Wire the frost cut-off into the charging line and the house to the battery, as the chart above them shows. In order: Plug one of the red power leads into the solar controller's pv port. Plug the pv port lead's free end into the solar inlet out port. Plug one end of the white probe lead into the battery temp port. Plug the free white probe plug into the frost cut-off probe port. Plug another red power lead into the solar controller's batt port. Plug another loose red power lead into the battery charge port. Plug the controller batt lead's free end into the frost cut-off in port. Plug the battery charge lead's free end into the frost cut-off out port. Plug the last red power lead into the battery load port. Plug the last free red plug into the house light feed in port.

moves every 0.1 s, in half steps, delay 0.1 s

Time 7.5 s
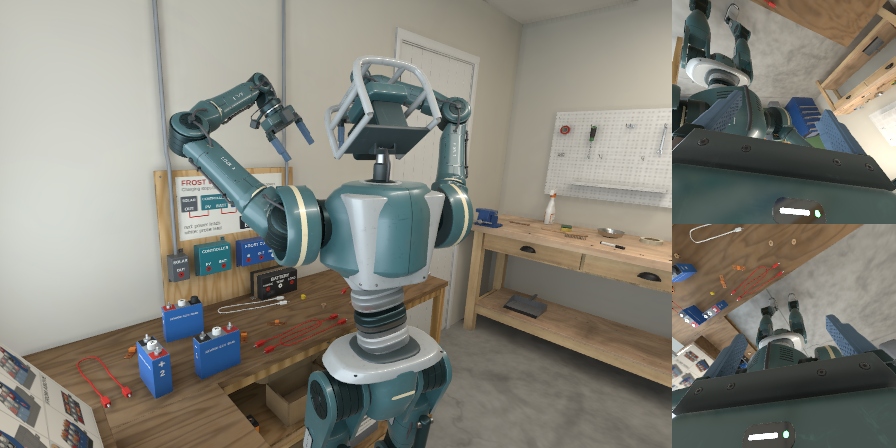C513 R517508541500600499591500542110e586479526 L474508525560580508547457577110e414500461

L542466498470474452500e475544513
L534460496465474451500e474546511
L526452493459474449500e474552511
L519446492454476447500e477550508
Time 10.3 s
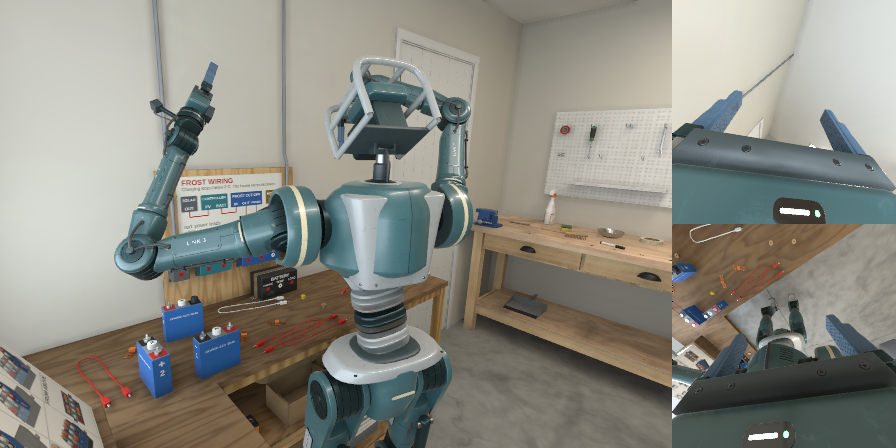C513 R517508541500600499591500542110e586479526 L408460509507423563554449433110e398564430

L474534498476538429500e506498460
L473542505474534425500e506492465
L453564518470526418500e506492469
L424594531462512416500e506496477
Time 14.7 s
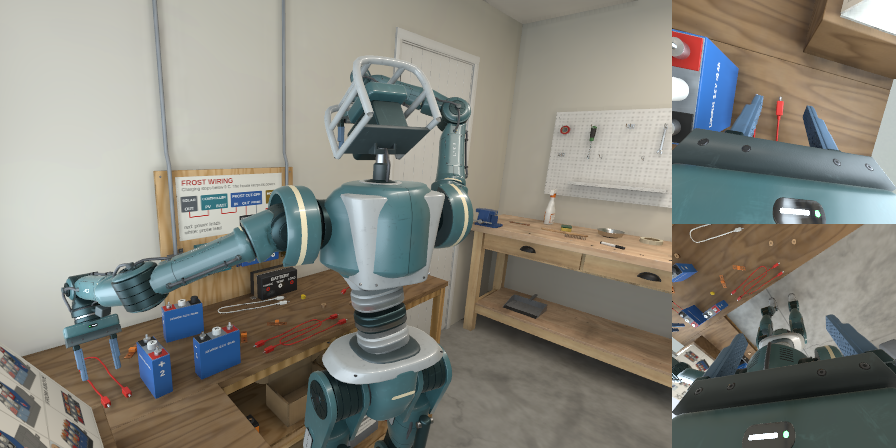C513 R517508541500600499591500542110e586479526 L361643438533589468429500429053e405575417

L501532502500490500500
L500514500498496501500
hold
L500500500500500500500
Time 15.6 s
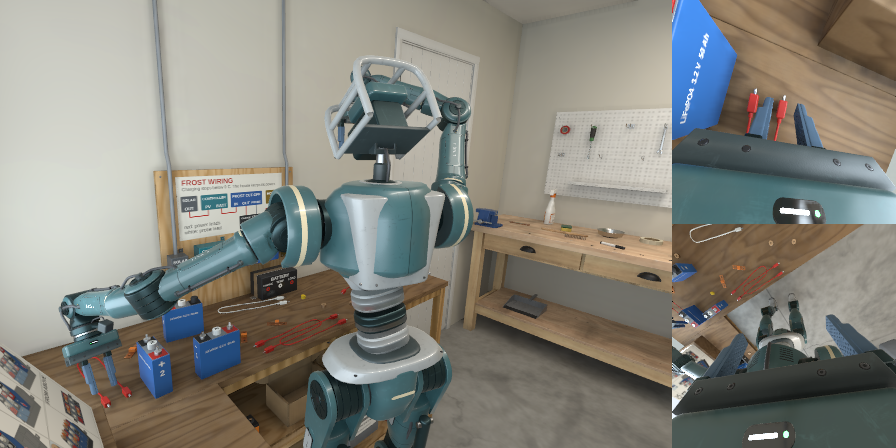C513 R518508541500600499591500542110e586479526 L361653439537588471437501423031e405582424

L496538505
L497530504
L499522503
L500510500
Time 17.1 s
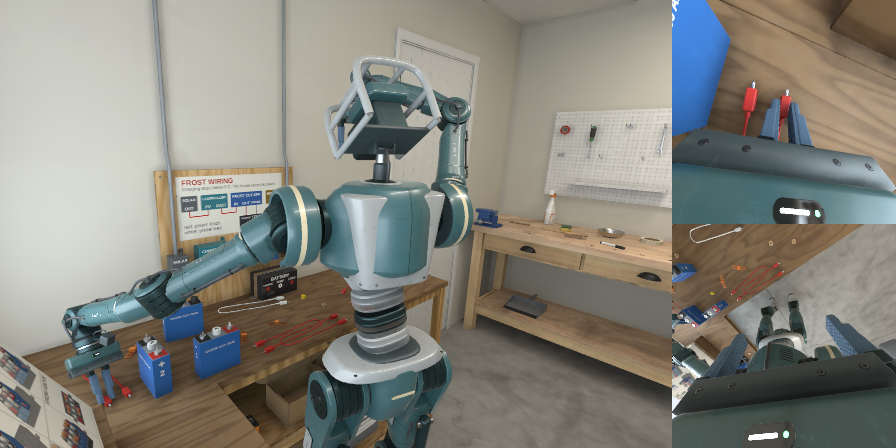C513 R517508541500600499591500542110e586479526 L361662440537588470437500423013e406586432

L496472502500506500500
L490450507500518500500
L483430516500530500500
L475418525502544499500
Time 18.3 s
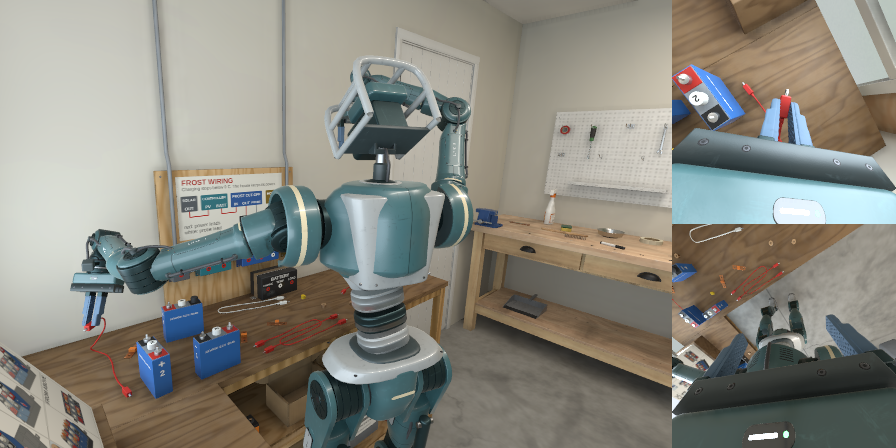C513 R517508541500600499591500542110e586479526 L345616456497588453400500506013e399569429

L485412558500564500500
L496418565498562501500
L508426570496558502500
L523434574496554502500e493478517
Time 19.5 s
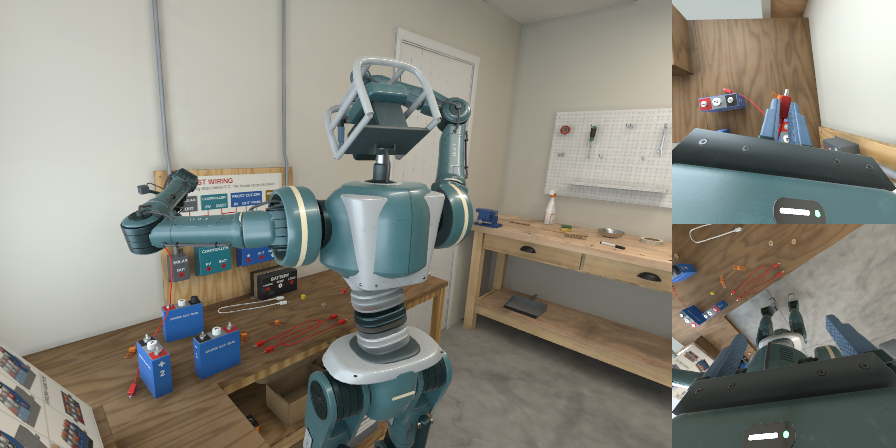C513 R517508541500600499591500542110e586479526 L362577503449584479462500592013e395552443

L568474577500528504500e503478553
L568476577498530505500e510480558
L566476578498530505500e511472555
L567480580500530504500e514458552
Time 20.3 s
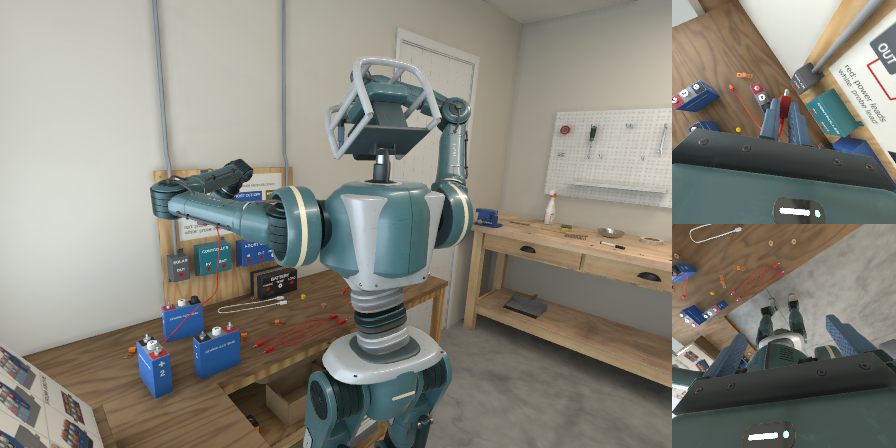C513 R517508541500600499591500542110e586479526 L390569536439579503504500600013e400537466

L532568560500544496500e502524512
L514588543498542492500e494536494
L499598528497538490500e490548481
L487604514497532490500
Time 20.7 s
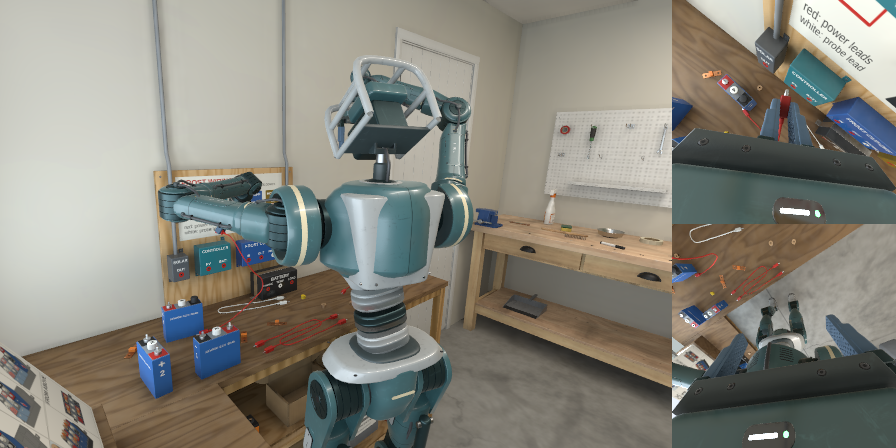C513 R518508541500600499591500542110e586479526 L399582552446581523540500592013e401542470

L481604508495530491500
L479598507495528491500
L478594509495528491500
L477578517496524493500
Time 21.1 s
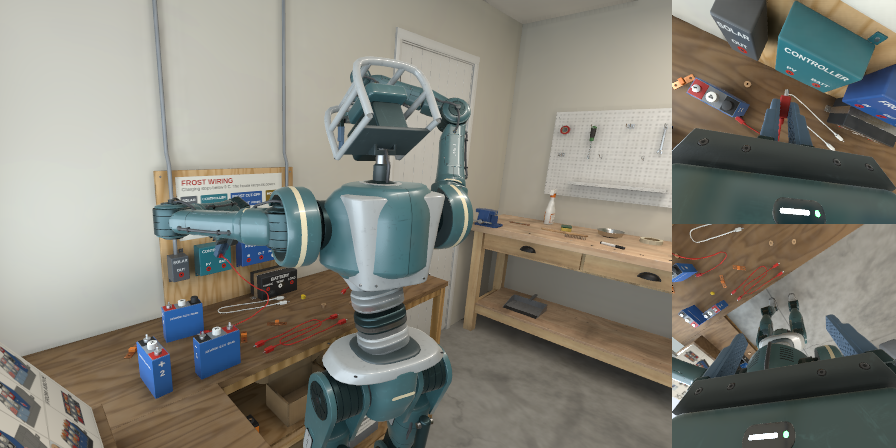C513 R517508541500600499591500542110e586480526 L395605555458585532560500580013e399552465

L476564519494520494500e506516511
L483544518495516496500
L489524513499510498500
L495510507
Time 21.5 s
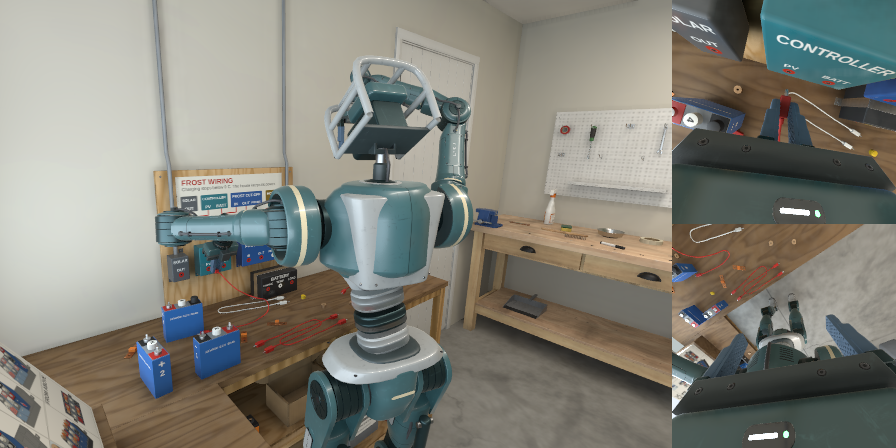C513 R517508541500600499591500542110e586479526 L390619558468588534572500569013e400557467

hold
hold
hold
L491496505
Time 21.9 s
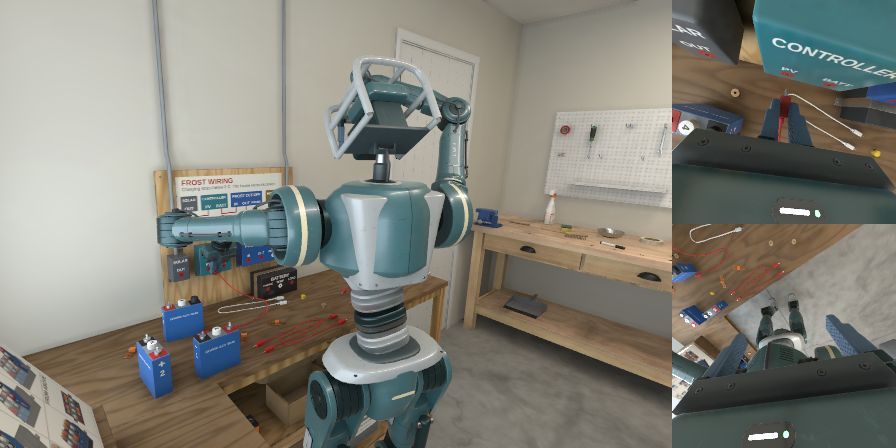C513 R517508541500600499591500542110e586479526 L390621559468588535573499568013e400557467

L482494509503502501500
L481494515
L481498515
L484500517
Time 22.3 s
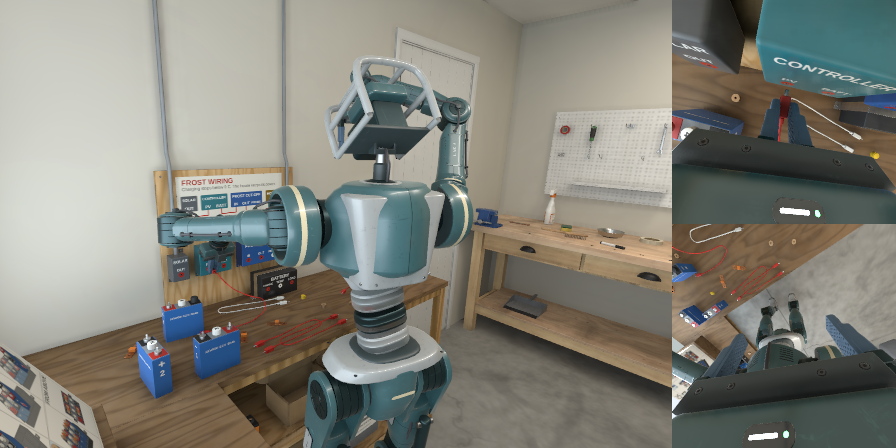C513 R517508541500600499591500542110e586479526 L387620561468588536574499567013e401557468

L484500517
L483498520
L482498521
hold
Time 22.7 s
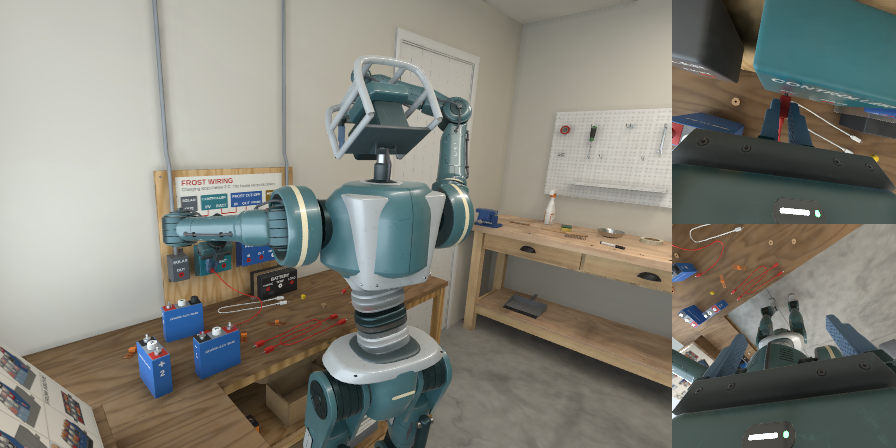C513 R518508541500600499591500542110e586479526 L385620563469588535574499567013e402558471

hold
L488498515
hold
hold
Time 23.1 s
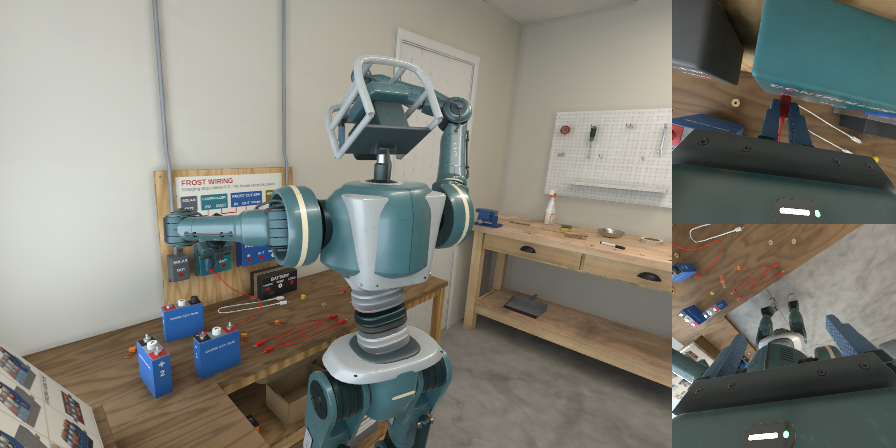C513 R518508540500600499591500542110e586479526 L384620563469589535574499567013e402558471

L495498507
L502500499
L504500498
hold
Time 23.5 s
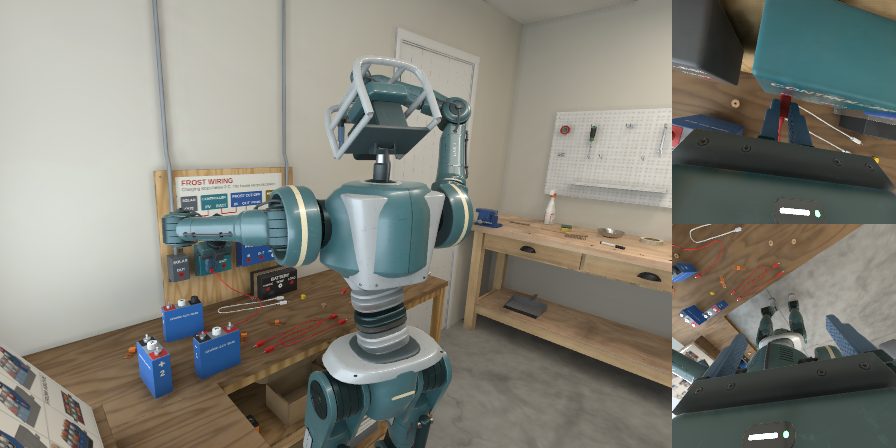C513 R517508541500600499591500542110e586479526 L384620563468588536574499567013e402558470

hold
L502500499499500498518
hold
hold
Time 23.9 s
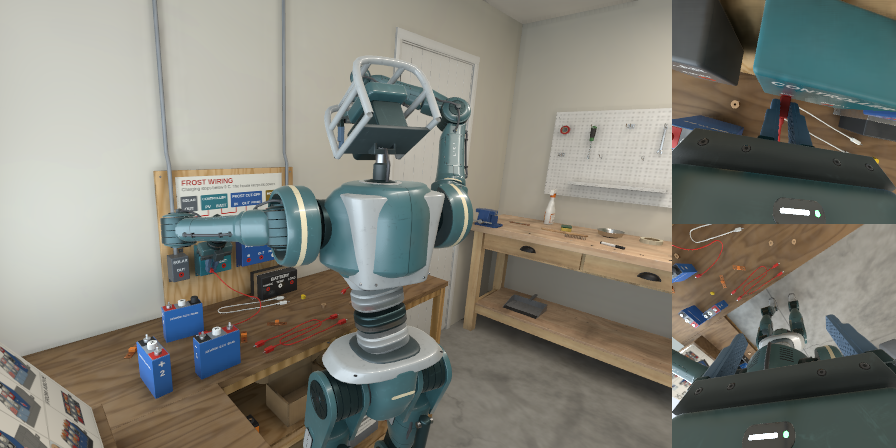C513 R517508541500600499591500542110e586479526 L384620563468588536574499567013e402558470

hold
hold
hold
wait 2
L503490494500500500503
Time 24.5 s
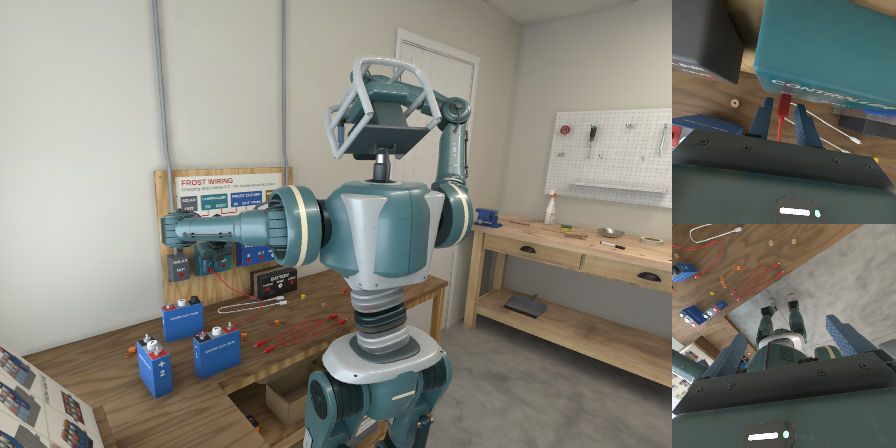C513 R517508541500600499591500542110e586479526 L384620563469588536574499567031e402558470

L508478485500498500500
L514472466501490502500
L518476445498482501500
L519492424498474501500e484484452
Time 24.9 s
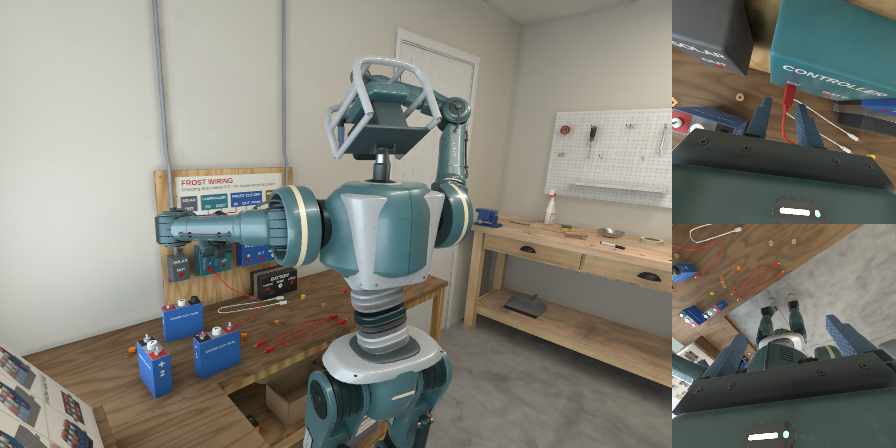C513 R517508541500600499591500542110e586479526 L387616558466588535570499571034e400556466

L518510409500466500500
L516530406499458498500
L514544411499454498500
L512558424497454499500
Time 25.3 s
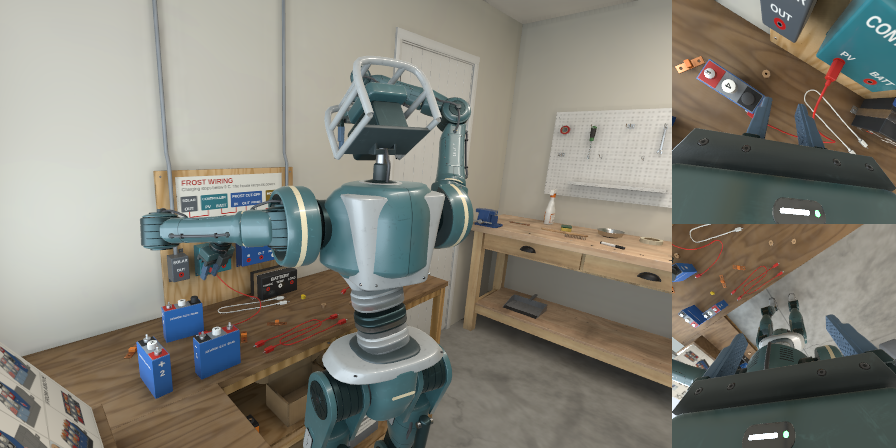C513 R517508541500600499591500542110e586479526 L391619538459588524548499588034e397555455

L510568434497456499500
L508576451500458500500
L505580463500460500500e508530516
L505580475499464498500e511530526
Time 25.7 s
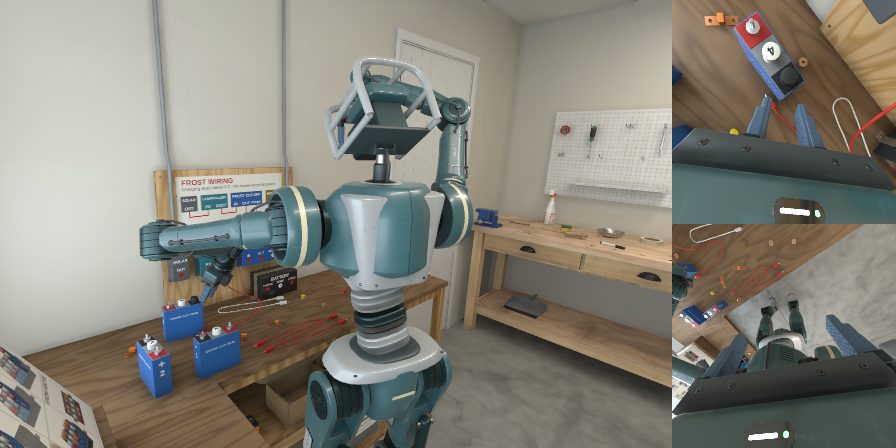C513 R517508541500600499591500542110e586479526 L393634525454588509517499598034e397561452

L503574485499468498500e513532529
L502558490500476500500
L502538495500486500500
L501518497500492500500
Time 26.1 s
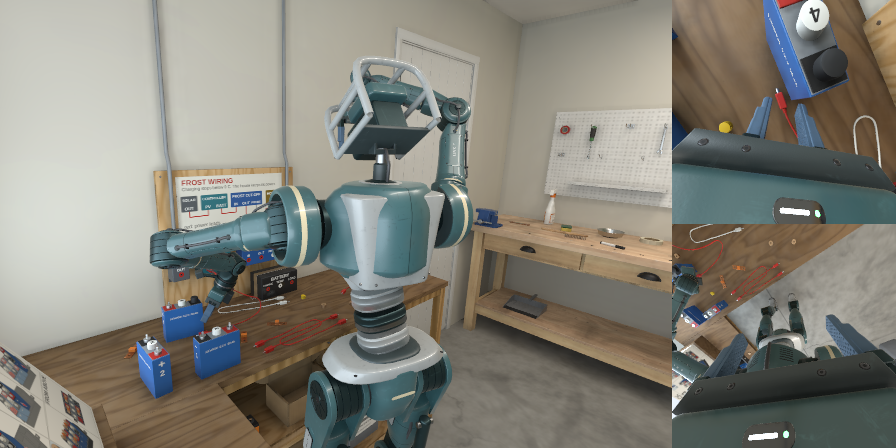C513 R517508541500600499591500542110e586479526 L393649522453588498496500600034e400568458

hold
hold
L500516500
L500534500
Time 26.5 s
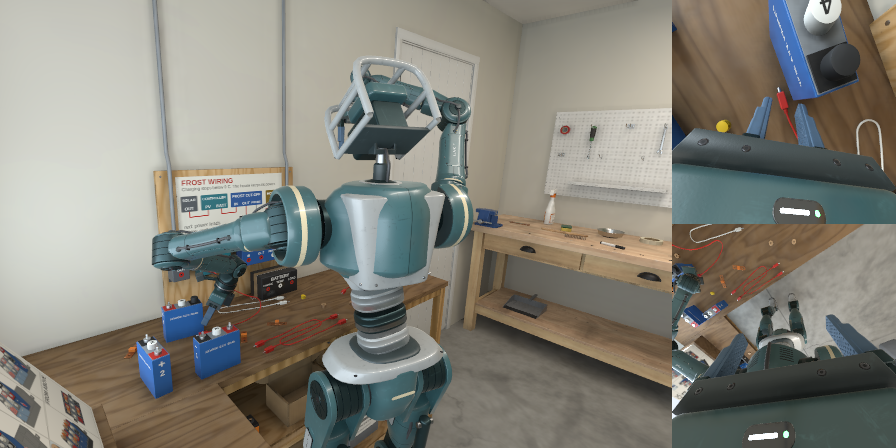C513 R517508541500600499591500542110e586479526 L393650522453588497494500600034e400569459

L500542500
L500538500
L502530499
L500520500
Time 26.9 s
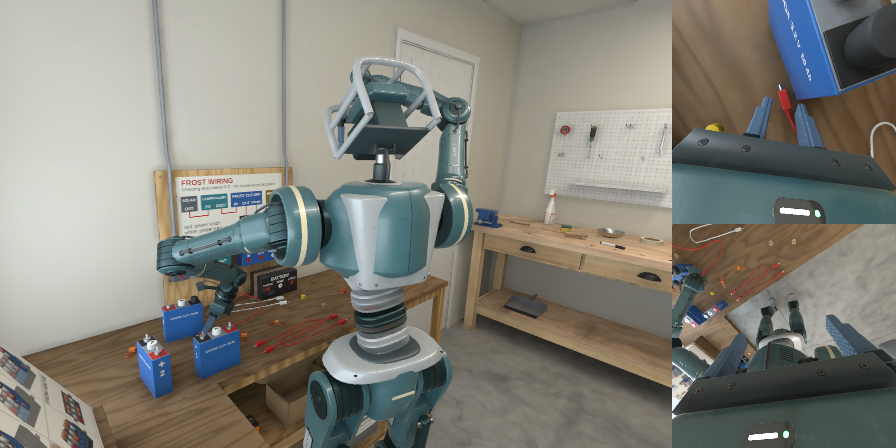C513 R517508541500600499591500542110e586479526 L393659522453588497494500600034e402573461

L500510500
L500504500
hold
L500500500500500500466
hold
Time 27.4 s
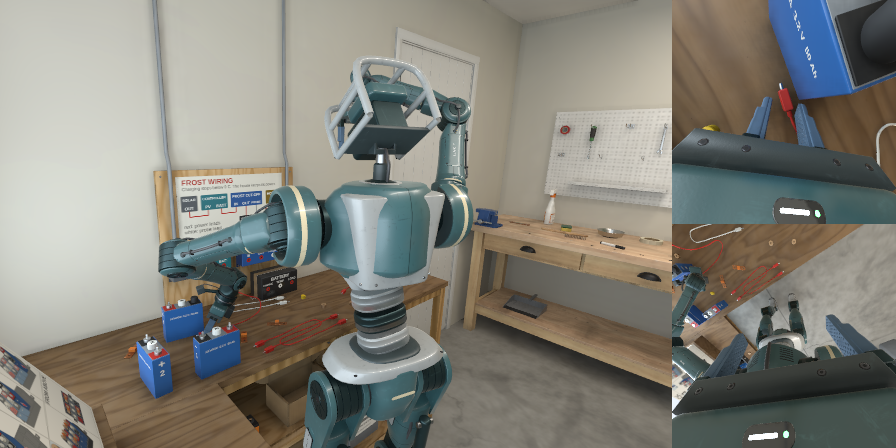C513 R517508541500600499591500542110e586479526 L393661522453588497494500600034e403574461

hold
hold
hold
hold
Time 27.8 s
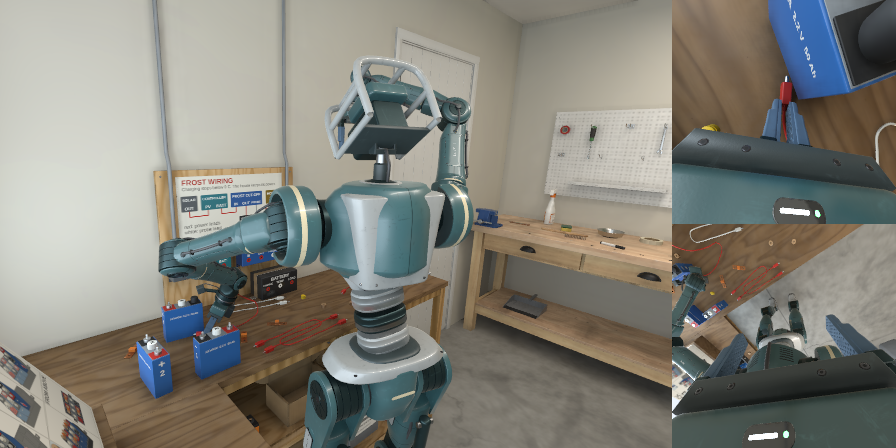C513 R518508541500600499591500542110e586479526 L393660522453588497494500600006e403574461

hold
hold
hold
hold
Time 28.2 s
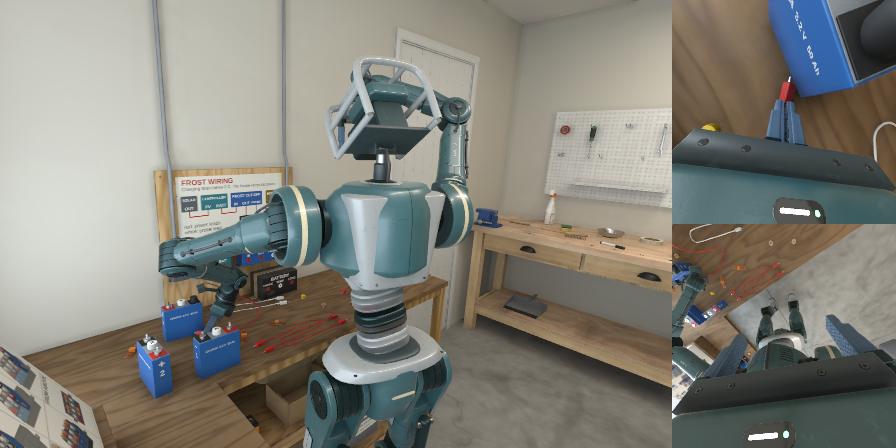C513 R518508541500600499591500542110e586479526 L393660522453588497494500600002e403574461

L506506499
L513506500
L522504499
L530504500
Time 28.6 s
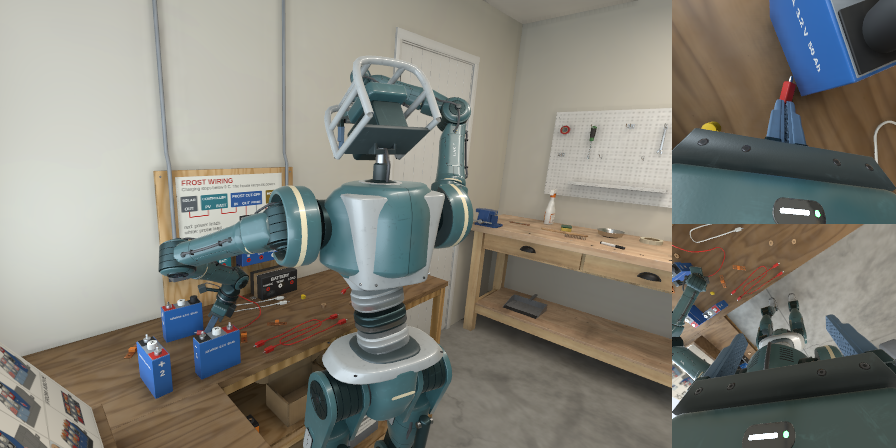C513 R517508541500600499591500542110e586479526 L395660522452588497493500600002e403574461

L526504502
L521502500
hold
L504502500
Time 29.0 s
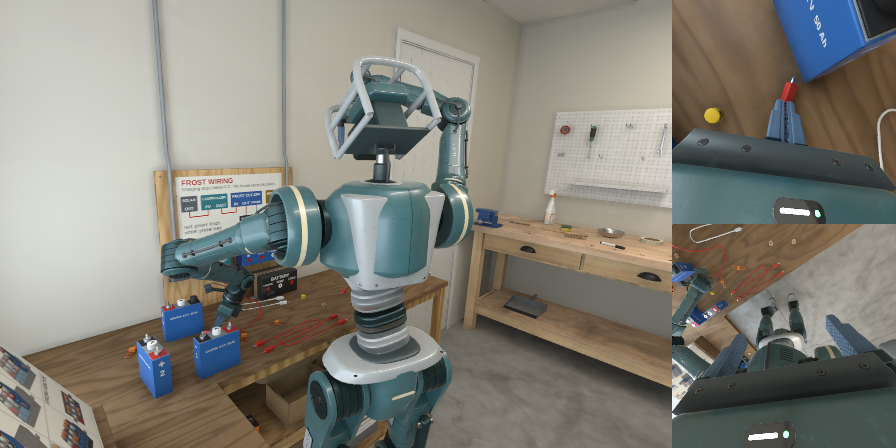C513 R518508541500600499591500542110e586479526 L399660522453588497494500600002e404575462

Le499494503
hold
hold
hold
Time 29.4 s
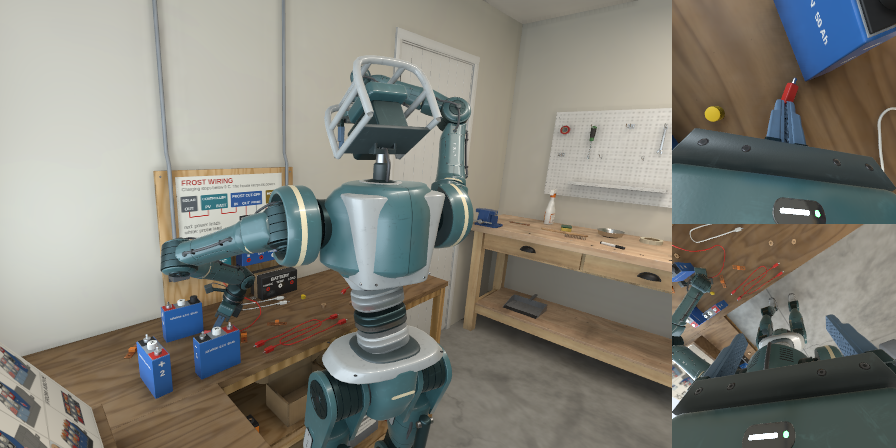C513 R517508541500600499591500542110e586479526 L400660522453588497494500600002e404575463

L500502500
L500502500500500500529
hold
hold
hold
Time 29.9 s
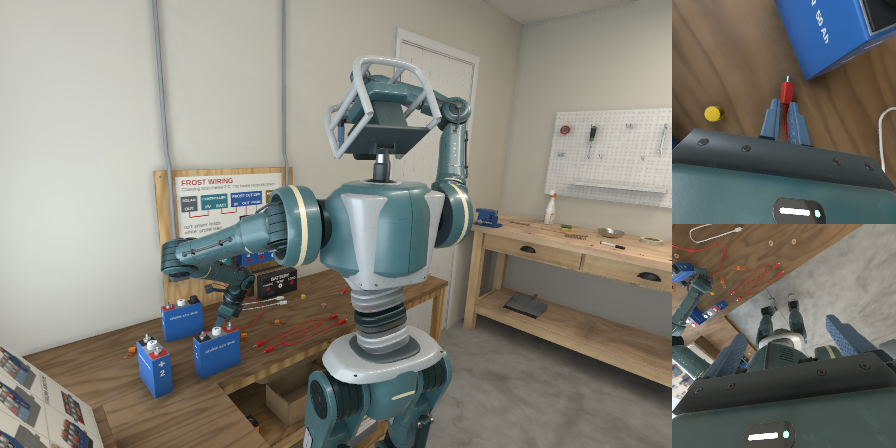C513 R517508541500600499591500542110e586479526 L400660522453588497494500600017e404575463

hold
hold
hold
hold
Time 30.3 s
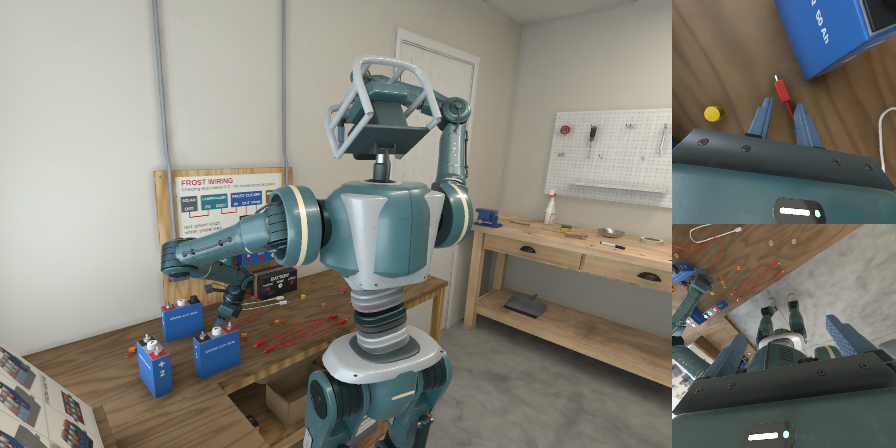C513 R517508541500600499591500542110e586479526 L400660522453588497494500600031e404575463

L496494500
L491482500
L488474499
L487474498
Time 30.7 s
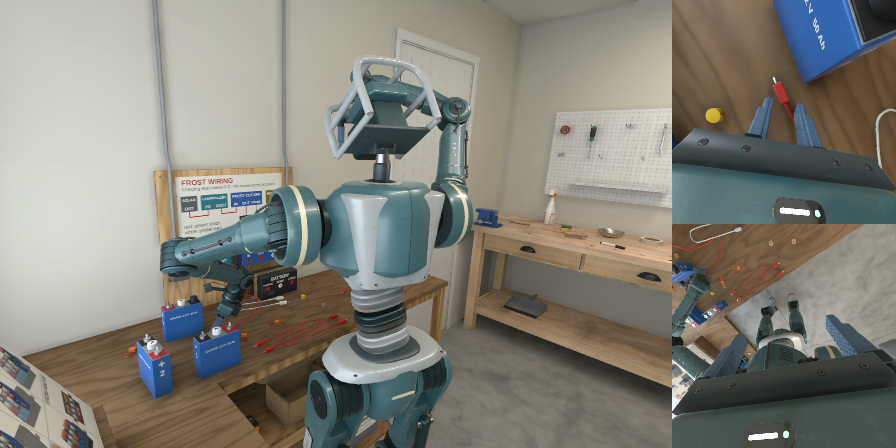C513 R517508541500600499591500542110e586479526 L399658522453588497494500600031e403574462

L488480499
L494490501
hold
hold
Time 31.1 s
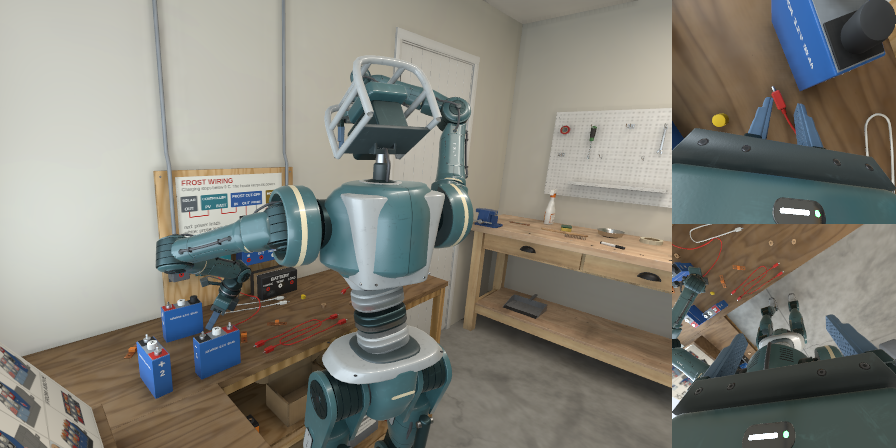C513 R517508541500600499591500542110e586479526 L397654522453588497494500600031e402572460

L498502496500484500500
L494506494500464500500
L494510492500448500500
L494514492500440500500e516514535
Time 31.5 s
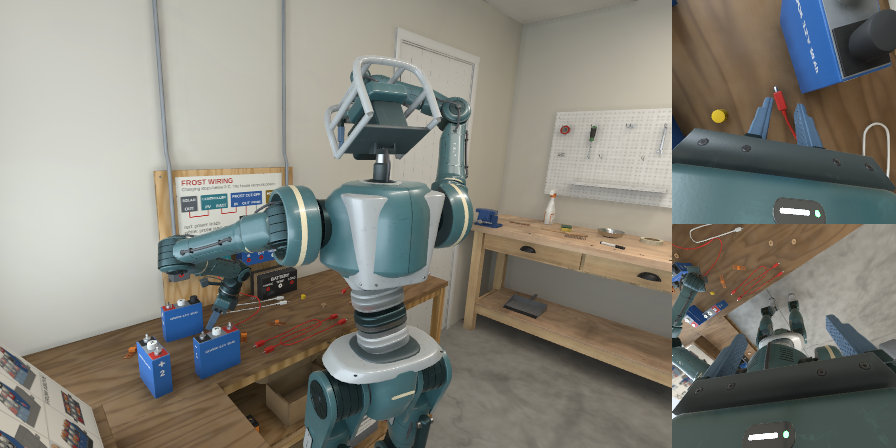C513 R517508541500600499591500542110e586479526 L396655521454588491481500598031e403573462

L494520494500450500500
L498524496500466500500
L500524496500482500500
L499520498500494500469
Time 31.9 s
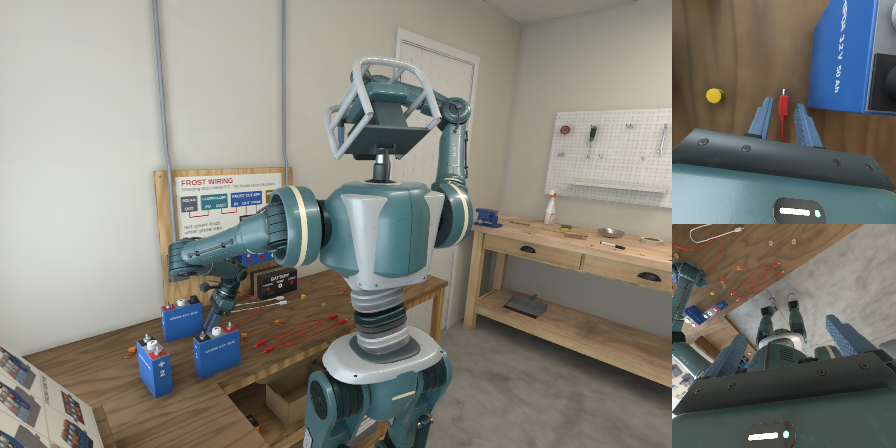C513 R517508541500600499591500542110e586479526 L395659520460588475447500585031e406576468

L498512501
hold
hold
hold
